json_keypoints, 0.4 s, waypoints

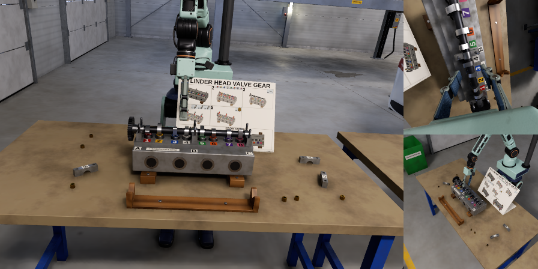R 538 -60 1013, 25 0 -97, 97 3 25, 57. Base. Camera 1583 -66 1387, -92 7 -39, 4 100 7
{"arm": {"points": [507.8, -60.5, 1129.6, 500.4, -61.1, 1003.7, 575.1, -59.2, 1023.0]}, "base": [0.0, 0.0, 0.000]}

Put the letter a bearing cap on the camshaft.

{"arm": {"points": [503.7, 19.4, 1159.6, 472.5, 10.2, 1030.1, 583.0, 40.7, 1054.3]}, "base": [-0.2, 0.0, 0.000]}
